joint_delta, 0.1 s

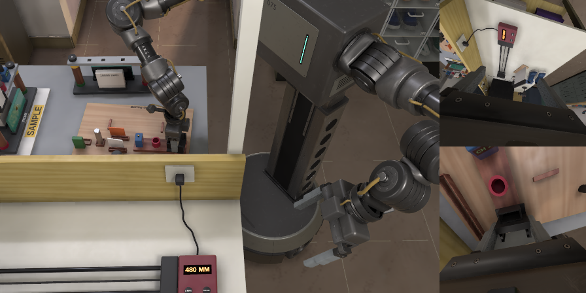R joints 83 17 -120 108 -62 -16 44, 415 -143 51, 0 0 -100, -72 -70 0, 62. L joints 150 74 -125 108 -71 22 95, 498 454 468, 47 -33 -82, 57 82 0, 110. Torso joints 827. Base. Camera 867 605 1226, -38 -44 -81, -79 61 4

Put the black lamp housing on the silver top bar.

R501500501502500500501492 B500500500
